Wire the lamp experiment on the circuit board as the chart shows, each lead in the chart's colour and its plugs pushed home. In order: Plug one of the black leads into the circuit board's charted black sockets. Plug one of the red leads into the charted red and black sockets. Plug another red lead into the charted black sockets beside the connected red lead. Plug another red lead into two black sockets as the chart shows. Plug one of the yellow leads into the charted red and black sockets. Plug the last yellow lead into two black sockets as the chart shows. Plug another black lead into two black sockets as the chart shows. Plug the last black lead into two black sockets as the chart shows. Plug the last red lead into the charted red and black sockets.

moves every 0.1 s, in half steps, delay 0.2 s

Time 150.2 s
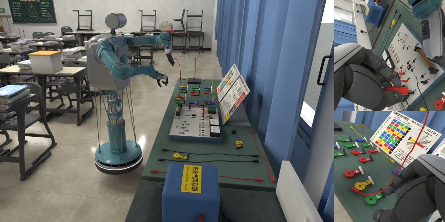C523 R494641727507592538592480533017t515524624i515569625m507543574e421591644 L513595736541591498505501600005t514464624i524445625m507443625e477564824

R507480558472476485500e558482540 L514456587
R507480558470474484500 L508450549m500504498
R505482557472474485500 L504446518t501492497i499505498
R506482556472474485500 L502442505t501493498m500503498
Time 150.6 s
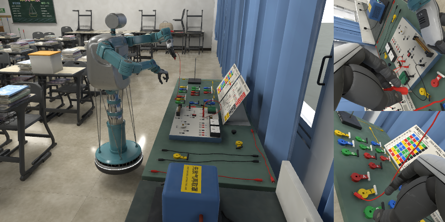C523 R496637739513597518581479554017t515524624i515569625m507543574e433588652 L517587758545589497505501600005t515464624i524445625m506443625e474562846

R505484557470474484500 L500438500501500498500i499504499
R505482559470476484500 L500434500m500502499
R505482559472476485500 L500414500
R505482557472474485500e543462564 L500396500e490440472
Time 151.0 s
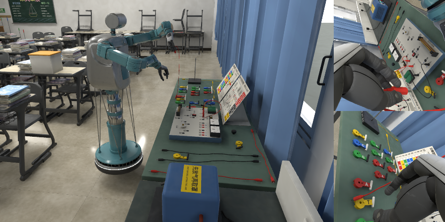C523 R498633751523597500566484573017t515524624i515569625m507543574e445585663 L517574759545589498505500600005t515464624i524445625m506443624e473556845

R505484555472474485500 L500406500e490442472
R505486550474478486500 L498432499
R503490540481484490500 L500464500m500503499
R502492526488488493500
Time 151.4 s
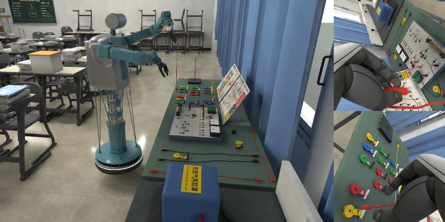C523 R499629762536592485550495586017t515524624i515569625m507543574e454578676 L517554759545589498505500600005t515464624i524445626m506443625e472545840

R502496513 L501498498
R500498504498498499500
R500500500
hold
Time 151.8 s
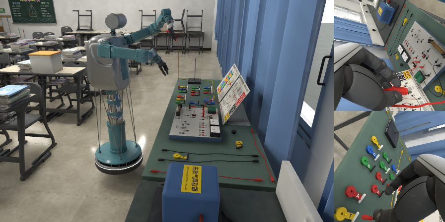C523 R500628767541589480544500590017t515524624i515569625m507543574e457574684 L517551759545589498505500600005t515464624i524445626m506443625e471542838

hold
hold
Rt500498501i501503501m500500502
Rt500489502i500513502m499502516
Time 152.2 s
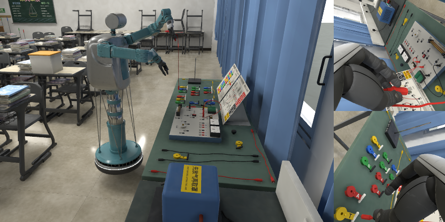C523 R500628767541589480543500590017t515524624i515569625m507543574e457574684 L517551759545589498505500600005t515464624i524445626m506443625e471542838

Rt500477501i502524501m497520539
Rt501470499i504528499m497547547
Rt501475497i508524497m499558534
Rt500483497m502540514
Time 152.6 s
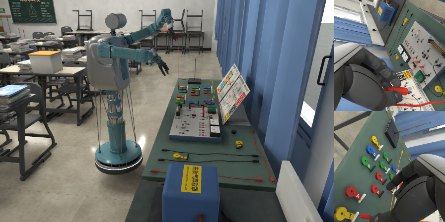C523 R500628767541589480543500590044t515510626i516587627m505550601e457574684 L517551759545589498505500600005t515464624i524445626m506443625e471542838

Ri505506498m503522501
Rm502510500
Rt500499500
hold
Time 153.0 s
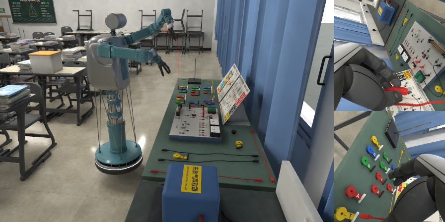C523 R500628767541589480544500590096t515488623i523605625m506601625e457574684 L517551759545589498505500600005t515464624i524445626m506443625e471542838

hold
hold
R510512498500498500500t500505502i500490502m500495500
R524528497500494500500t500511502i500485502m500490500
R546554495500490500500t500511501i500485501m500489500
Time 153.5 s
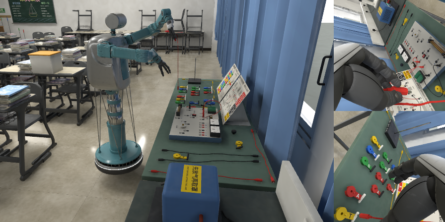C523 R500628767541589480544500590096t515487623i524606624m506606626e457574684 L517551759545589498505500600005t515464624i524445626m506443625e471542838

R563574493500486500500t500512500i500489500m500489500
R569580489500484500500t500510500i500490500m500488500
R570574488501486498500t500511500i500489500m500488500e502524526
R564558487503492499500t500512500i500489500m500488500
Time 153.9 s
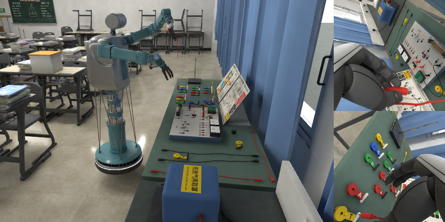C523 R509639766542589483537501593077t515499625i524589626m506595626e457580685 L517551759545589498504500600005t515464624i524445626m506443625e471542838

R552542487t500511500i500489500m500488500
R537528490501498498500t500510500i500489500m500488500
R523516492t500510500i500494500m500488500
R509506496t500510500i500496500m500494500
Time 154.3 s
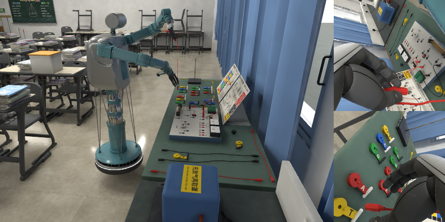C523 R522652764543589486531500595050t515513625i524576626m506580626e458584691 L517551759545589498504500600005t515464624i524445626m506443625e471542838

R503502499t500499500i500498500m500499500
Rt500503499i500496499m500497499
Rt500502500i500499500m500498500
Rt500504499i500498499m500498499
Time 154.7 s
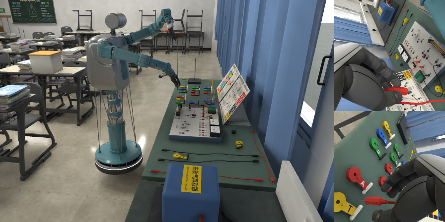C523 R526654763543589486530500595033t515521625i524569626m506570626e458585693 L517551759545589498505500600005t515464624i524445626m506443625e471542838

R496506498t500501500i500498500m500498500
R493512496t500504500i500495500m500495500
R492512498
R496508500t500504500i500495500m500495500
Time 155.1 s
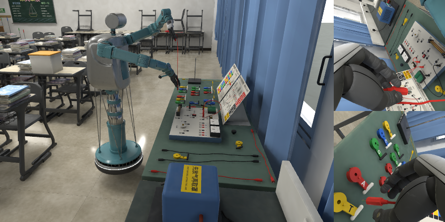C523 R525655762543589486531500595027t515524624i524566625m506567625e458585693 L517551759545589498505500600005t515464624i524445626m506443625e471542838

Rt500504500i500495500m500495500
Rt500504500i500495500m500495500
Rt500504500i500495500m500495500
Rt500504500i500495500m500495500 Lt501494498i499505498
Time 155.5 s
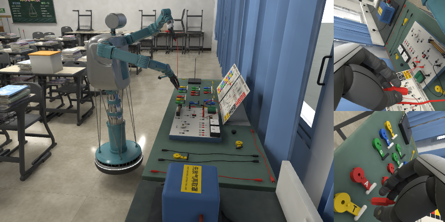C523 R524656762543589486531500595017t515529624i524560625m506561625e457587692 L517551759545589498505500600005t515464624i524445626m506443625e471542838

Rt500504500i500495500m500495500
Rt500504500i500494500m500495500
Rt500501500i500497500m500499500
Rt500505499i499498499m500498499
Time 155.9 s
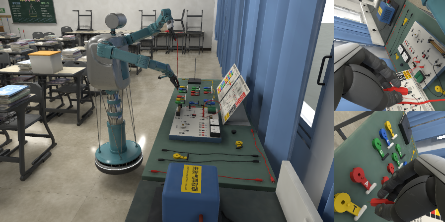C523 R524656762543589486531500595008t515532625i524555626m506556626e457587692 L517551759545589498505500600005t515465624i524445625m506443625e471542838

Rt501509497i499498498m500497497
Rt501512496i499497498m500495497
Ri499496498
Ri498494498m500494498
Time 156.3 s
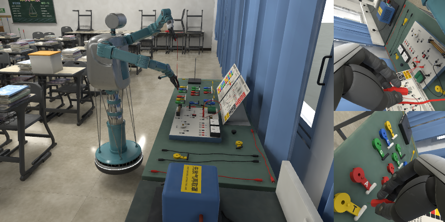C523 R524656762543589486531500595006t516534624i524553625m506555625e457587692 L517551759545589498505500600005t515465624i524445625m506443625e471542838

hold
Rm499493497
hold
R498500499 L499502502
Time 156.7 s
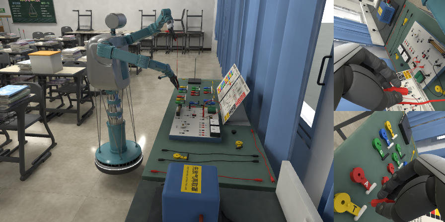C523 R524656762543589486531500595005t516534624i524553625m507555625e457587692 L517551759545589498505500600005t515465624i524445625m506443625e471542838

R495494493 L498514504
R489484483500502500500 L495532504500498500500
R477468467 L493564510500496500500
R465454452500504500500 L488596514500494500500
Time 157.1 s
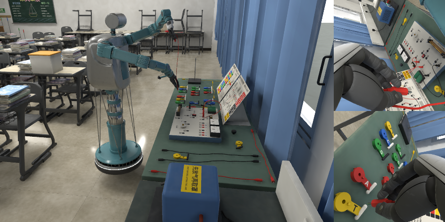C523 R523655761543589486531500595005t516534624i523553625m506555625e457587691 L517553759545589498504500600005t515465624i524445625m506443625e471543839

R458442439500506500500e479460421 L483616518500492500500
R451434431499506502500 L482626520500492500500t502491498i499505498m500504498
R447430429499506502500 L482628520499492502500t502490498e492558548
R447432429499506502500 L482628517501492503500i498506498m500505498e491552538
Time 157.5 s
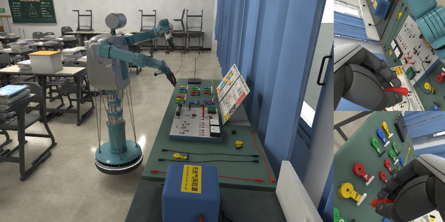C523 R516645750543589485534499594005t516534624i523553625m506555625e454581677 L514575763546589500499500600005t515465624i524445625m506443625e472553848

R452438433 L482628517502492501500t502490497
R459444442500504500500 L482626517500492500500
R468460458 L482622520500492500500
R482474474499502502500 L485612519500492500500
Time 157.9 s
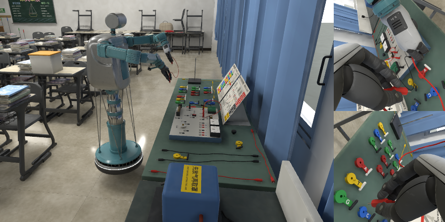C523 R505630735543589483537500593005t516534624i523553625m506555625e445572660 L510603767545589504493500600005t515464625i523445625m506444625e470566857

R491488486 L489584512500494500500t501493498i499505498m500503498
L494552508
L495524504
L499508502m500502499
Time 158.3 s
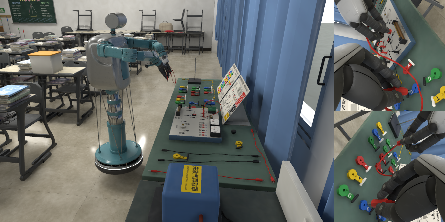C523 R501626730542589482538500592005t516534624i523553625m506555625e439568654 L507624770545589506488500599005t515464625i523445625m507444625e467578861

hold
hold
hold
hold
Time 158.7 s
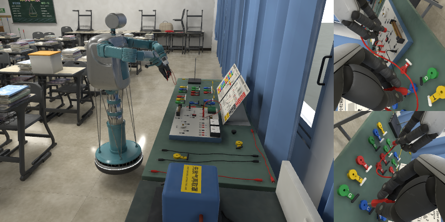C523 R501626730542589482538500592005t516534624i523553625m506555625e439568654 L507626771545589506488500599005t515464625i523445625m507443624e467580862

L500500500500498500500 B501498500
B505492500
L499500497500500500500 B510484500
B515476500
R502502496 B519468500
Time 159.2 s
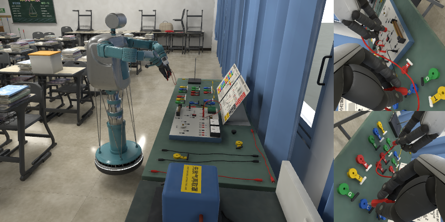C523 R502625728542589482538500592005t516534624i523553625m506555625e440568652 L508625769545589506487500599005t515464625i523445625m507443624e467580860

B523460500
B527454500
B530450500
B532447499
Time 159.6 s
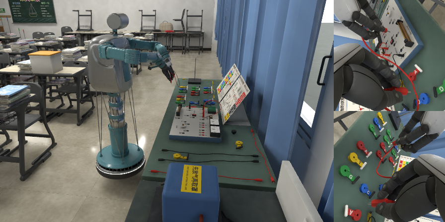C523 R509625711542589482538500592005t516534624i523553625m506555625e447568637 L515625752545589506487500599005t515464625i523445625m507443624e474580845

B533445499
B533444500
B533445500
B532447500
